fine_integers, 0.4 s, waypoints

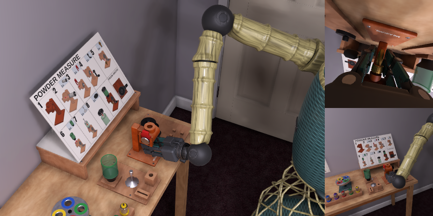R 731 151 52, 88 -28 -37, 31 95 0, 29. Base. Camera 415 1183 1320, 18 -69 -70, -97 -25 0
73125,15051,5242,3023,19360,-2061,2874,0,0,0

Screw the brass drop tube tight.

70469,15666,5596,2921,19394,-2007,2873,5,0,5
